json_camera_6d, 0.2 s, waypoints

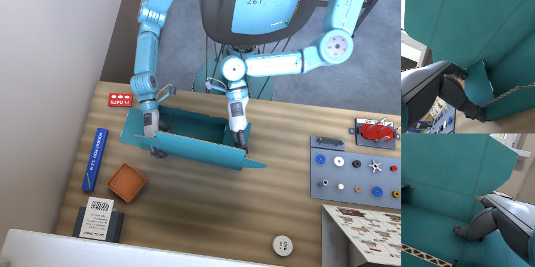R -111 44 995, 45 67 59, -28 73 -62, 42, tips 29 24 123, 19 82 125, 4 79 125. L 129 5 939, 28 52 81, 1 -84 54, 96, tips 15 11 123, 21 -104 125, 3 -104 125. Base. Camera 969, 0 -33 -94
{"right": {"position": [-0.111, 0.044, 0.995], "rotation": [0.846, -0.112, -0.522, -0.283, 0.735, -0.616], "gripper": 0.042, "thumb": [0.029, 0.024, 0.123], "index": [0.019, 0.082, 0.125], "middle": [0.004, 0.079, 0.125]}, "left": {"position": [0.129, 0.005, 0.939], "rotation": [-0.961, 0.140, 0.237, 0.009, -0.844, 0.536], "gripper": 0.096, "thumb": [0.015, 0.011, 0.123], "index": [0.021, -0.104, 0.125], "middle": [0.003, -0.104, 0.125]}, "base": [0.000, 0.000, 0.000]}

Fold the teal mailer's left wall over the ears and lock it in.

{"right": {"position": [-0.107, 0.048, 1.007], "rotation": [0.863, -0.111, -0.492, -0.258, 0.741, -0.620], "gripper": 0.051, "thumb": [0.016, 0.013, 0.124], "index": [0.020, 0.078, 0.125], "middle": [0.004, 0.079, 0.125]}, "left": {"position": [0.126, 0.007, 0.943], "rotation": [-0.962, 0.128, 0.242, 0.018, -0.853, 0.522], "gripper": 0.085, "thumb": [0.019, 0.004, 0.125], "index": [0.023, -0.094, 0.127], "middle": [0.007, -0.102, 0.125]}, "base": [0.000, 0.000, 0.000]}
